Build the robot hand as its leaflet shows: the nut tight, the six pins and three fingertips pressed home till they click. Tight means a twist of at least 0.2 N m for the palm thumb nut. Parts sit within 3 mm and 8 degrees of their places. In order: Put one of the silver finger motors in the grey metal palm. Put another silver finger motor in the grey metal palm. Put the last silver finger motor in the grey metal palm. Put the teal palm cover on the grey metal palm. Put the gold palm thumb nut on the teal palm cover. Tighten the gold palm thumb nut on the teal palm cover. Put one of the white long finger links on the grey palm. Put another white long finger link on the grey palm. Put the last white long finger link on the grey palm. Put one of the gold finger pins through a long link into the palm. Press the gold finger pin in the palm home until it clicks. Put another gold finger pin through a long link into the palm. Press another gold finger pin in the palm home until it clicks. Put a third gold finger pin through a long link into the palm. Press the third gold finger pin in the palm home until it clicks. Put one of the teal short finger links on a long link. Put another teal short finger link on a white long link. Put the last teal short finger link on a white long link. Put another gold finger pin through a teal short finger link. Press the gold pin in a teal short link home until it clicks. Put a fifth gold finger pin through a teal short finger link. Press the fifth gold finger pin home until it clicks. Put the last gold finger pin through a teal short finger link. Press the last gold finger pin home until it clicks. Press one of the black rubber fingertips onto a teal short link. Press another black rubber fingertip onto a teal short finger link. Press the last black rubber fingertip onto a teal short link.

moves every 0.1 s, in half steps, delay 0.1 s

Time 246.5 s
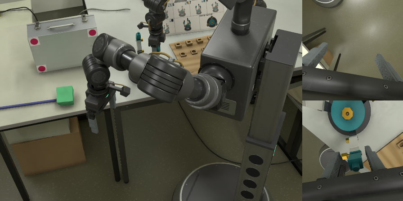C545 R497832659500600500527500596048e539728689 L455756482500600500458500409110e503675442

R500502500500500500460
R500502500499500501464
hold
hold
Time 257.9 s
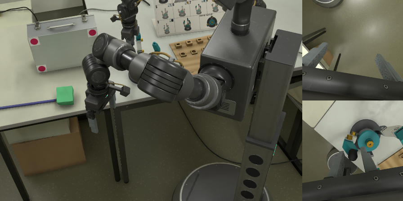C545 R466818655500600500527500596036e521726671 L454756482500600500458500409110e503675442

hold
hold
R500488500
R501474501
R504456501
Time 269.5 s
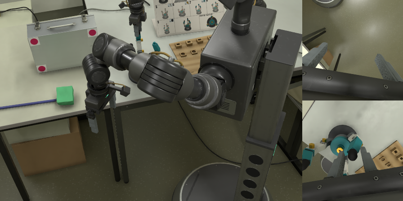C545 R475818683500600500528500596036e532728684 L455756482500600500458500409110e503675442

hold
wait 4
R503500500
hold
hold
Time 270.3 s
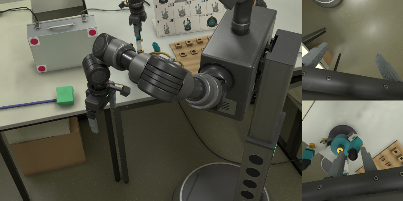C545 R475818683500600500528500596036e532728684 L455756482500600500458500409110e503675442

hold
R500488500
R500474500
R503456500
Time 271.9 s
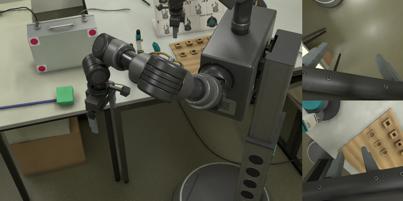C545 R525822682500600500517500598040e573727705 L455756482500600500458500409110e503675442

R626552499499492499500
R624552501499494499500
R626554499500494500500
R626552499500492500500
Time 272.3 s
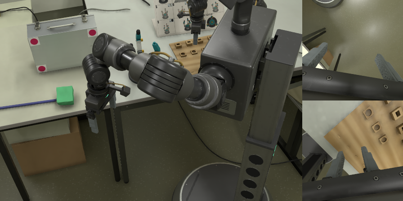C545 R551833682500600500512500599040e595735709 L454756482500600500458500409110e503675442

R623552499500492500500e633550481
R624552498500492500500e637542468
R624552498500492500500e631530459
R617552499500494500500e614510457
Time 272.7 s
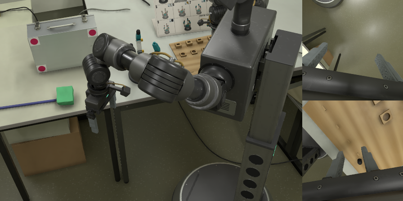C545 R577844682500600500507500600040e622746705 L455756482500600500458500409110e503675442

R610556501500494500500e593494459
R588552501500494500500
R562548502
R535538501500498500500
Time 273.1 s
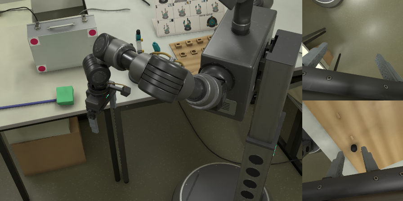C545 R597855682500600500502500600040e641745697 L455756482500600500458500409110e503675442

R516528501e489500506
R504514499e487498507
hold
hold
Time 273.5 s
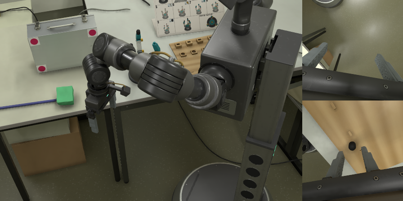C545 R600860682500600500502500600040e641745697 L455756482500600500458500409110e503675442

hold
R500500500
hold
hold
R497500500
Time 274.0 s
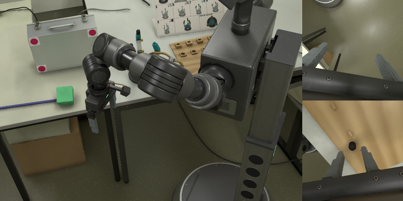C545 R600860682500600500502500600040e641745697 L455756482500600500458500409110e503675442

hold
hold
hold
R501508499
R501518499
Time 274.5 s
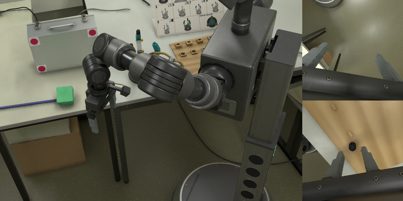C545 R600860682500600500502500600040e641745697 L455756482500600500458500409110e503675442

R501528499
R500534500
R500536500
R501532499
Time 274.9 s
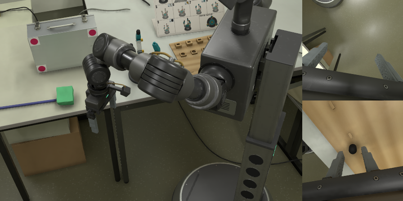C545 R600865681500600500502500600040e636747700 L455756482500600500458500409110e503675442

R501524499
R500516500
hold
R500502500
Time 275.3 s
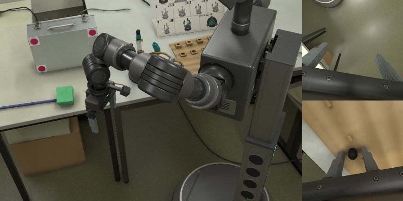C545 R600870681500600500502500600040e632750701 L455756482500600500458500409110e503675442

hold
R500500500500500500460
hold
hold
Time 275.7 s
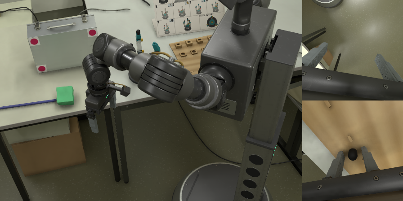C545 R600871681500600500502500600040e632750701 L455756482500600500458500409110e503675442

hold
hold
hold
hold
hold
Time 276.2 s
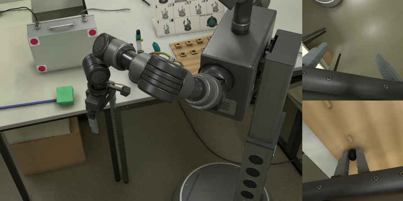C545 R600871681500600500502500600017e632750701 L455756482500600500458500409110e503675442

R500488500
R500476500
R491458497
R480446495
R459434491
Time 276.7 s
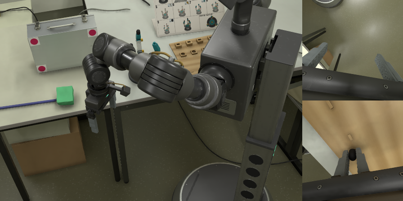C545 R600868681500600500502500600017e635748700 L455756482500600500458500409110e503675442

R436432488
R412432485
R396438481
R386440479
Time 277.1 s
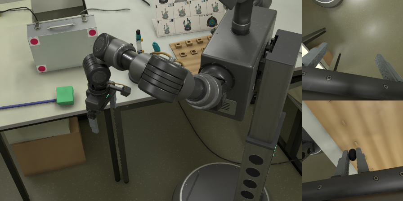C545 R588853679499600500502500600017e633747701 L455756482500600500458500409110e503675442

R384442477
R384440477
R386442477
R386442477e367468511
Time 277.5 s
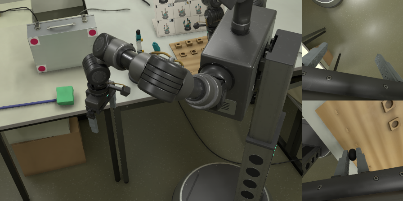C545 R568842675500600500502500600017e610749708 L455756482500600500458500409110e503675442

R386442477e364438500 Le499500499
R386440479e371418490
R386438479e376412475
R388438478e389426468
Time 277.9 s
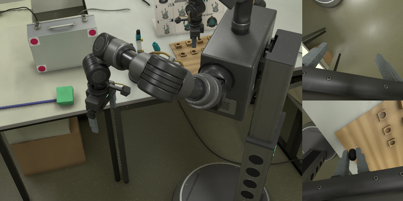C545 R542829670500600500502500600017e583738708 L455756482500600500458500409110e503675442

R389440477e402438464
R389442477e409436456
R389442479e414440451
R392448479e421456452
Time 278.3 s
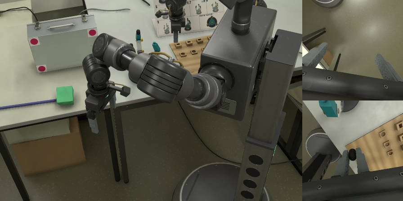C545 R519816666501600500502500600017e562724701 L455756482500600500458500409110e502675441

R405460480e431474456
R423478484e444486463
R448496491
R473510496
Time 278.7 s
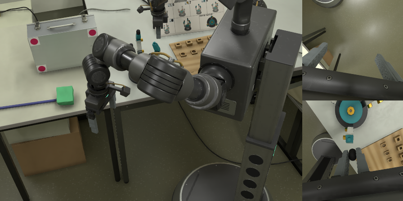C545 R499808662501600500502500600017e547717692 L454756482500600500458500409110e503675442

R489514497
R497510500
R500504500
hold
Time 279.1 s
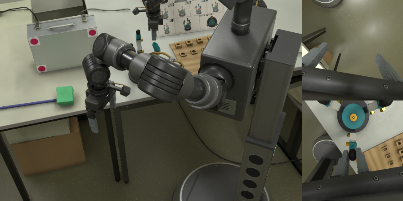C545 R495810662500600500502500600017e544718690 L455756482500600500458500409110e503675442

hold
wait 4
R503504500
R501510501
R500518500
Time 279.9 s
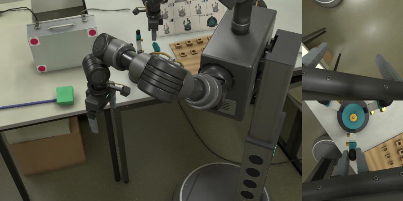C545 R495810662500600500502500600017e544718690 L455756482500600500458500409110e503675442

R500522500
R500520500
R500518500
R500516500
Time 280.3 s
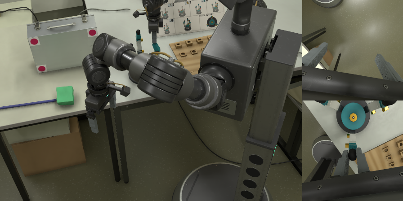C545 R495814662500600500502500600018e543721691 L455756482500600500458500409110e503675442

R500514500
R503516500
R503518500
R501520501
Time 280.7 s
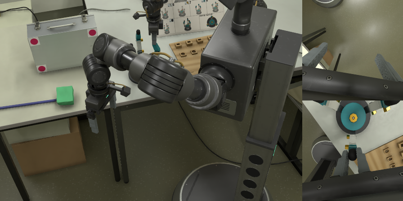C545 R495816662500600500502500600019e543723691 L455756482500600500458500409110e503675442

R501520501
hold
hold
R501506501
R501500501500500500517
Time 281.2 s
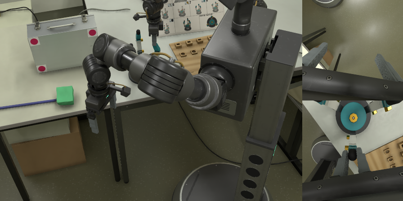C545 R495818662500600500502500600019e543724691 L455756482500600500458500409110e503675442

hold
hold
hold
hold
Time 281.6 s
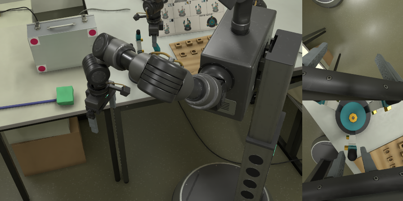C545 R495818662500600500502500600036e543724691 L454756482500600500458500409110e503675442

hold
hold
hold
R500490500
R500478500
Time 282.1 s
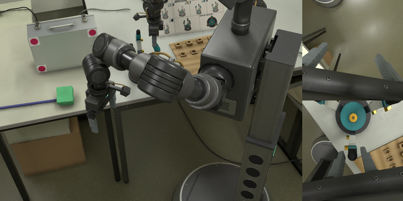C545 R495818662500600500502500600036e543724691 L455756482500600500458500409110e503675442

R500462500
R503450500
R510438501
R521438504e527444498
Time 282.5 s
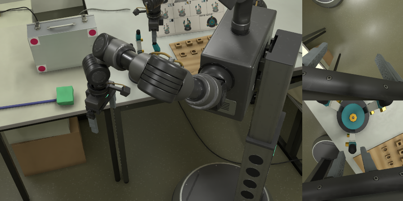C545 R495809662500600500502500600036e544719691 L455756482500600500458500409110e503675442

R540448511e541442504
R560460513e554460516
R578474517e568482530
R588482521e578492534
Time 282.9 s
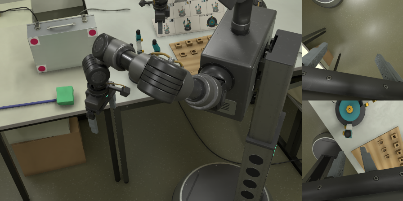C545 R505799663499600500502500600036e553709692 L454756482500600500458500409110e503675442

R595488525e587496534
R595490522e587504531
R585490518
R572490517
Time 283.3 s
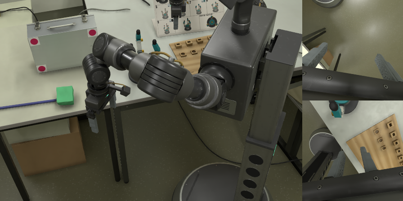C545 R524797668499600500502500600036e570708699 L455756482500600500458500409110e503675441

R553492512
R534496508
R516500504
hold
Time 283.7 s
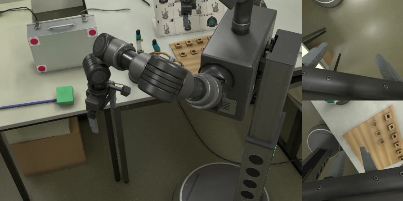C545 R534795670499600500502500600036e582710703 L455756482500600500458500409110e503675441

hold
hold
hold
hold
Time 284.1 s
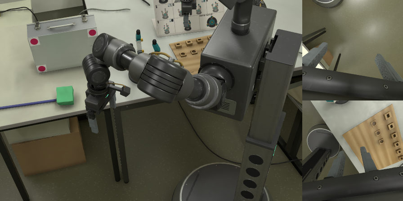C545 R534795670500600500502500600036e583711703 L455756482500600500458500409110e503675441

hold
hold
hold
hold
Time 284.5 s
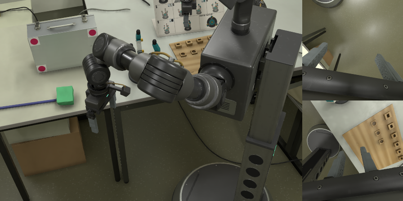C545 R534795670500600500502500600036e583711703 L455756482500600500458500409110e503675441

hold
hold
hold
hold
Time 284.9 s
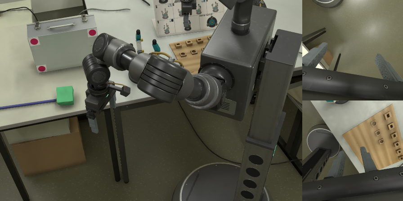C545 R534795670500600500502500600036e583711703 L455756482500600500458500409110e503675441

done
